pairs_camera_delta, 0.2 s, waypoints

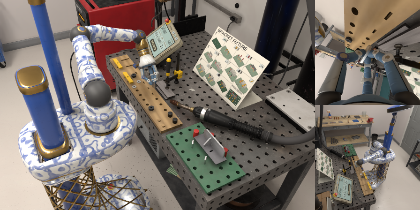R -24 -124 1548, 30 95 8, 89 -31 34, 1, tips 0 -13 146, 6 4 146, -5 4 145. Base. Camera 1031, 0 -75 -66

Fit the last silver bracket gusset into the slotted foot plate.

position x=+20 y=+10 z=-50 rotation rx=+3.5 ry=-10.6 rz=+0.6 grip=+4 thumb thumb_x=+0 thumb_y=+16 thumb_z=-8 index index_x=-18 index_y=-11 index_z=-13 middle middle_x=+17 middle_y=-11 middle_z=-13
